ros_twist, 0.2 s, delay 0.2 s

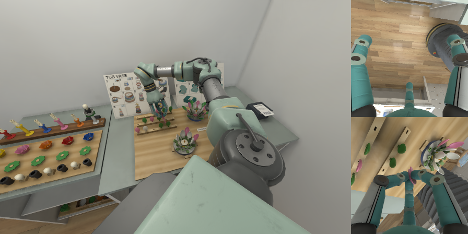R 442 -389 153, -40 1 -92, -82 44 36, 3, tips 0 -8 145, 10 6 147, -8 4 145. L 554 333 340, 0 0 -100, 0 -100 0, 142, tips 0 82 147, 71 -41 147, -71 -41 147. Base. Head -51 45. Camera 78 -64 612, 45 -55 -70, -77 -63 0

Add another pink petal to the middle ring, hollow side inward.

right_twist: {linear: {x: -0.116, y: 0.005, z: -0.078}, angular: {x: -0.53, y: 0.23, z: -0.73}}
right_gripper: {position: 0.000}
right_thumb: {thumb_x: 0.000, thumb_y: 0.000, thumb_z: 0.000}
right_index: {index_x: 0.000, index_y: 0.000, index_z: 0.000}
right_middle: {middle_x: 0.000, middle_y: 0.000, middle_z: 0.000}
left_twist: {linear: {x: 0.000, y: 0.000, z: 0.000}, angular: {x: 0.00, y: 0.00, z: 0.00}}
left_gripper: {position: 0.142}
left_thumb: {thumb_x: 0.000, thumb_y: 0.000, thumb_z: 0.000}
left_index: {index_x: 0.000, index_y: 0.000, index_z: 0.000}
left_middle: {middle_x: 0.000, middle_y: 0.000, middle_z: 0.000}
cmd_vel: {linear: {x: 0.000, y: 0.000}, angular: {z: 0.00}}
head: {pan: 0.00, tilt: 0.00}
